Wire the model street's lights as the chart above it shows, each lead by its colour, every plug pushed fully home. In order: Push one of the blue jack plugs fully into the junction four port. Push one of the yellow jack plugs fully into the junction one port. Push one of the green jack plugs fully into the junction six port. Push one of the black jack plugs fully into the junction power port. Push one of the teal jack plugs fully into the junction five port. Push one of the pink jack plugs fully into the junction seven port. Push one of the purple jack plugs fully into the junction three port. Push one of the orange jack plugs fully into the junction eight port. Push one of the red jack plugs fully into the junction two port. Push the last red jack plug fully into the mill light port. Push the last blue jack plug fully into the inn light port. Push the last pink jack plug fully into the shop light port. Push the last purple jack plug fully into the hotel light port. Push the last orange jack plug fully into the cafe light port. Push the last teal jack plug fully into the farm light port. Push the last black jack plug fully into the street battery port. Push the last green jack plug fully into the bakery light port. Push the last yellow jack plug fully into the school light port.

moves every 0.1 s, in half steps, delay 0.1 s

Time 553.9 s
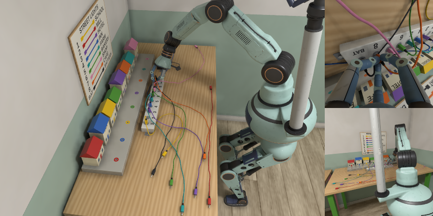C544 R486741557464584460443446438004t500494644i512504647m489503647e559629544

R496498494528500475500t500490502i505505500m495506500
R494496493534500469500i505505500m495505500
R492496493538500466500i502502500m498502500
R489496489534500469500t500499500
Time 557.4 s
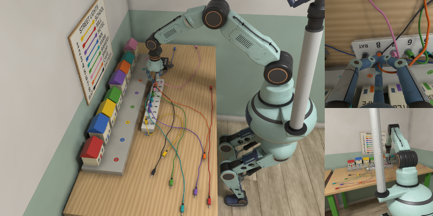C544 R485739555499600500433499426002t500491646i506503644m490505646e553628529

hold
R500510500t500504498i496499499m506497497
R500502500t500497500i503503501m500501499
R500500500t500490500i510507502m493505500
R500498500t500488500i513508502m491506500
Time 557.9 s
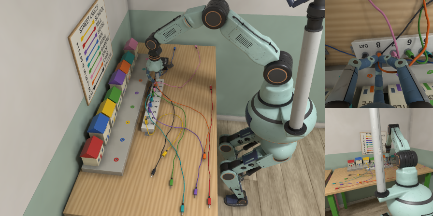C544 R485738555499600500433500426004t500489646i507503644m490506646e553628529

Rt500491501i513508502m491505501
R500498500i507504501m495503501
hold
hold
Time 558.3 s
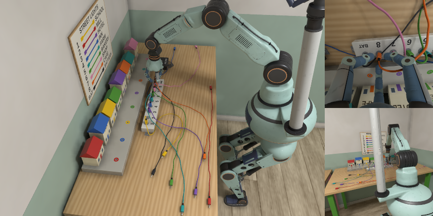C544 R485738555500600500433500426028t500478647i519511646m481511647e553628529

hold
R501508498t500503499i498499499m503498499
R499516497t500510496i489494495m512493494
R498516499t500504499i496498499m504497498
R499514502t500509496i488494495m511493494
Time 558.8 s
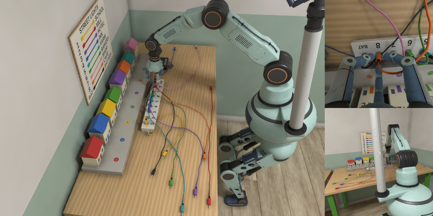C544 R485740555500600500433500426021t500482646i517509645m485509645e553629529

R502510501t500499501i501501501m499500501
R500508500t500495502i504503503m495503503
R500506500501498498500t500494503i506503504m494504504
Ri505503503m495504503
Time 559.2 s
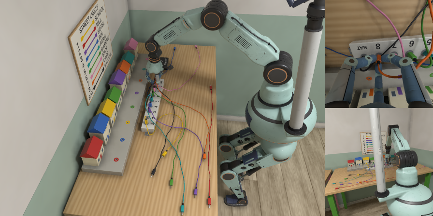C544 R485742555500600500433500426016t500484645i514508645m486507645e552630529

R500500500500500500500m499501501
hold
hold
Rt500506500i494497500m505497500
Ri494497499
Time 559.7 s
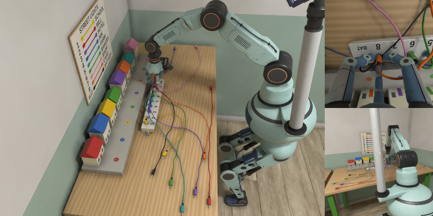C544 R485742555500600500433500426024t500480647i518510648m483510647e552630530

Rt500506500i493496499m505497500
Rt500506499i494496499m506497499
Rt500506499i495497499m502499499
Rt500508497i491495495m510494495
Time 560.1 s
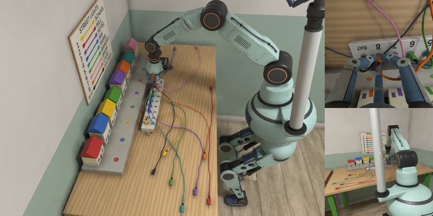C544 R485742555500600500433500426012t500487647i512507647m487507648e552630529

Rt500520488i475486482m526485482
Rt500530479i464479467m537479467
Rt500532476i462478463m539478462
Rt500530478i463481465
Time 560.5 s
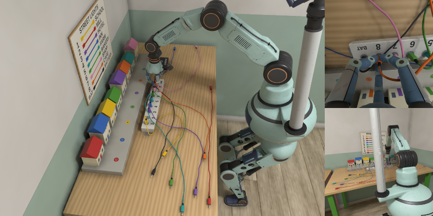C544 R485742555500600500433500426006t500491646i510503646m489506647e552630530

Rm538477463
Rt500526480i466492471m535475464
Rm532475465
R503496493
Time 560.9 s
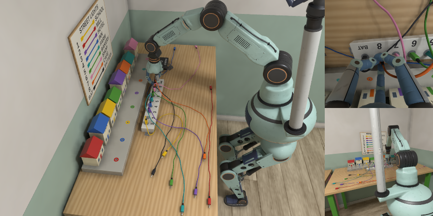C544 R484742556500600500433500426002t500495644i509492642m496510645e552630530

R503492493m530474466
Rt500524482
hold
R503496493
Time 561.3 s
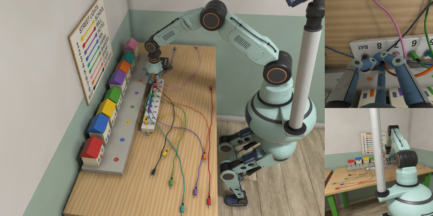C544 R484742556500600501433500426002t500496643i509491642m498511644e552630530

R503500493i467495473
R506504492t500517487i470500478m522472470
R506504496t500510493i475503484m516472476
Rt500509494i474502482m514471478
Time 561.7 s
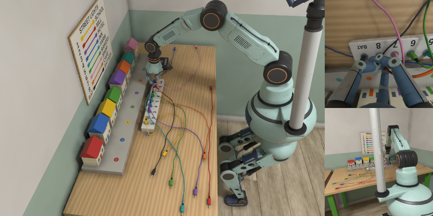C544 R484742555500600501433500426014t500510634i501483635m513513637e552630529

Rt500509495i468499476m506476490
Rt500509495i467499475m503478494
Rt500509495m503478493
Rt500509494i469501476m502479491
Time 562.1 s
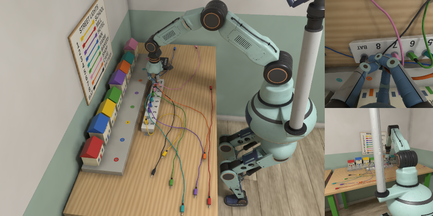C544 R484742555500600500433500426026t500516633i500481636m527504627e552630529

Rt500507496i474503482m500482493
Ri476502483m500485495
R501504498t500498500i484506491m492490502
Rt500479509i503516505m474502515
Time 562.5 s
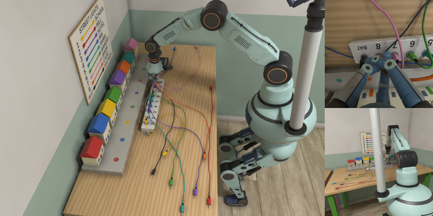C544 R485742555500600500433500426032t500520633i494479633m530499625e552630530

Rt500465513i521526512m457511520
Rt500464514i525531514m458511521
Rt500464514i525536513m452512520
Rt500475507i516535508m451510515
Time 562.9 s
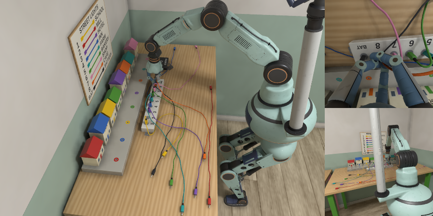C544 R484741555500600500433500426009t500501639i512485639m515508633e552630529

Rt500489502i513528505m453506513
Rt500500499i505517502m456506513
Rt500504500i500508501m462507511
Ri496503501m498497503
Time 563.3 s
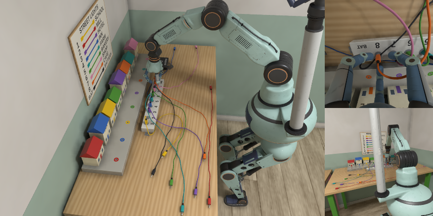C544 R485742555500600500433500426043t500478646i527520648m472516647e552630529

Rt500501501i493500500m519493499
Ri492498499m523492497
Ri491497498m516495497
Ri491496498
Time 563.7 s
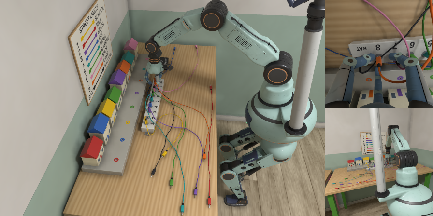C544 R485742555500600500433500425036t500480647i523521648m475512649e552630530

Ri493496498
Ri497493499
Ri499493500
Ri500493500
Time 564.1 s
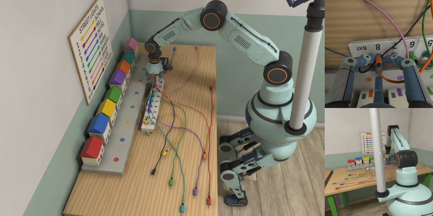C544 R485742555500600500433500425025t500480647i515515646m482510647e552630529

Ri500496500
Ri501499500
Ri502501501
hold
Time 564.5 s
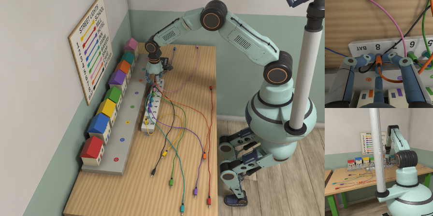C544 R485742555500600500433500426022t500480647i515509646m482510647e552630529

Ri501501500
hold
R497500501500510500500
R494500504500522500500
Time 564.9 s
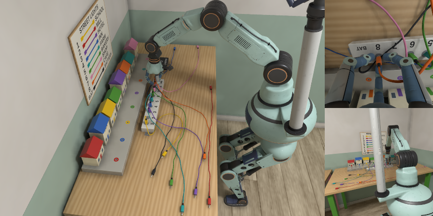C544 R485742555500600500432500426024t500480647i517510647m482510647e552630529

R493502506500528500500
R493504506500532500500
R491504505500534500500
R489504506500534500500
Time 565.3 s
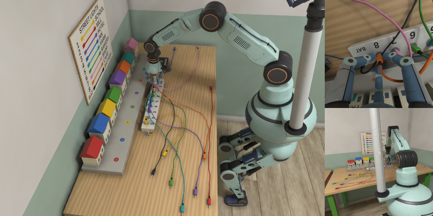C544 R483743556500600500418500443024t500480647i518508646m482510647e551632530

R487506505500532500500
R482508506500530500500
R481508505500520500500i499505501
R480504502i499503501
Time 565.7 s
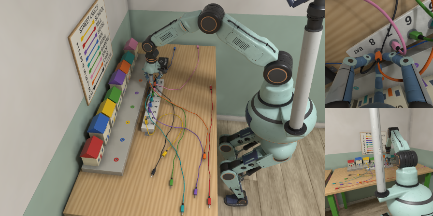C544 R480744558500600500407500463024t500480647i517509646m482510647e549635531

R481500499i500501500
R480500496
R483500493
R486498492
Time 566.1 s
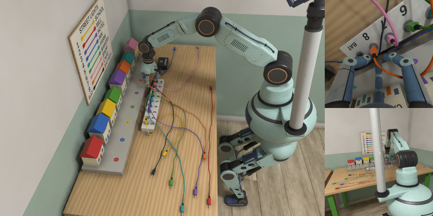C544 R476744557501600500406501465024t500480647i517510647m482510647e547638531

R492498494
hold
Rt500500499
hold
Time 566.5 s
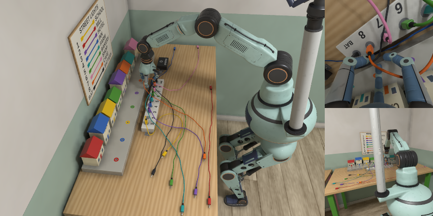C544 R475744556500600500406500465024t500480647i517510647m482510647e546640531

Ri501500500
R502492501
R504482502
R508474501499500502500
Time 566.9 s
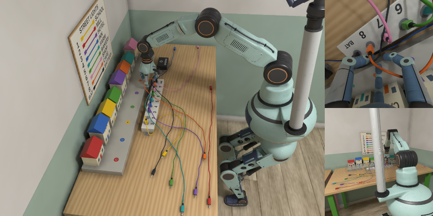C544 R475743557500600500407500465024t500480646i518510647m482510647e547639531

R512470503
R519472506500496500500
R524476504501492498500
R527486498501486498500i499500500
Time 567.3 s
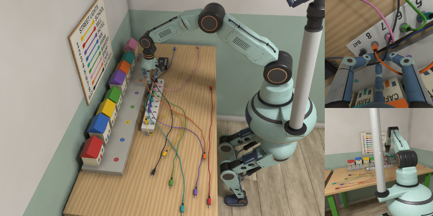C544 R478737557499600500407499462024t500480646i518510647m482510647e550633530

R525496493500478500500
R522500489500476500500
R519504491501480498500
R511504494500488500500
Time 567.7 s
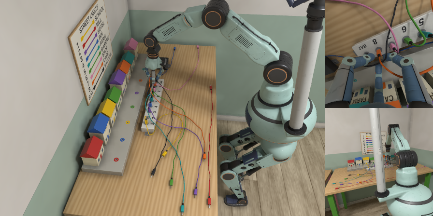C544 R483736556499600500414500449024t500480646i517510647m482510647e553628529

R503502497500496500500
hold
R500502500
hold
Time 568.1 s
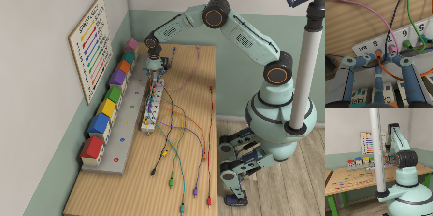C544 R484736555500600500416500446024t500480646i517510647m482510647e554627529

hold
R502502501t500502501i497498500m504498500
R504502502t500504501i496497500m505498500
Rt500504500i496497500m505498500
R502500501t500506500i495497500m505497500
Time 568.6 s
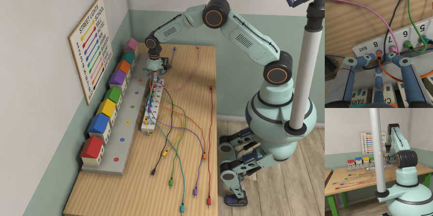C544 R485737555500600500416500446019t500482647i515509647m485508647e554627529

Rt500506500i495497500m505497500
Rt500505500
R500502500t500507497i490494495m510494495
R500506500t500502499i497498498m503498498
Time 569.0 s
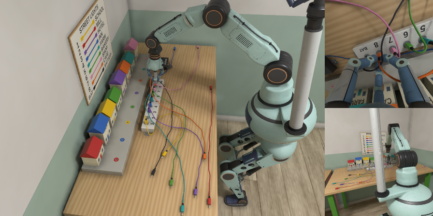C544 R485737555500600500416500446007t500489647i510506647m490506647e554627529

R500510500i499500500m499500500
R500514500t500500501m499501501
R500518500i499500500m500501501
R501520498499500497500t500504498i494496497m504498499
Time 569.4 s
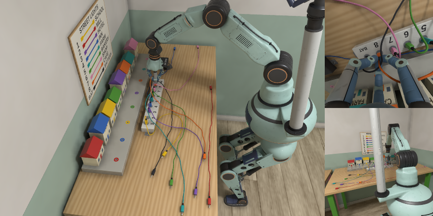C544 R485737556499600500416499446004t500489647i509506647m493504645e553627529

R503522497t500509495i489494493m508496496
R503524497t500507496i490495495m506497498
R504522500i491495495m505498499
R504522502t500509496i488493493m508496497
